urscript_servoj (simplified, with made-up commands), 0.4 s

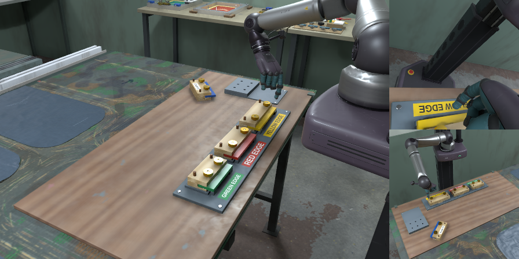R joints 65 81 65 74 124 -101 29, 430 -253 101, 1 -1 -100, -90 44 -1, 40, tips 14 8 124, 15 84 126, 6 43 71, -10 40 62, -22 40 56. Torso joints 776. Base. Camera -96 808 602, 55 -67 -50, -77 -64 1
servoj([1.1272, 1.4152, 1.1398, 1.2887, 2.1677, -1.7644, 0.5070])
rq_move(148)
set_thumb([0.014, 0.008, 0.124])
set_index([0.015, 0.084, 0.126])
set_middle([0.006, 0.043, 0.071])
set_ring([-0.010, 0.040, 0.062])
set_little([-0.022, 0.040, 0.056])
set_torso([0.776])
set_base([0.000, 0.000, 0.0000])

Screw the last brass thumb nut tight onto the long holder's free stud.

servoj([1.1459, 1.2077, 1.0476, 1.3297, 2.1767, -1.8281, 0.1505])
rq_move(150)
set_thumb([0.015, 0.009, 0.124])
set_index([0.015, 0.085, 0.125])
set_middle([0.006, 0.043, 0.074])
set_ring([-0.010, 0.040, 0.065])
set_little([-0.021, 0.039, 0.059])
set_base([0.000, 0.000, -0.0002])
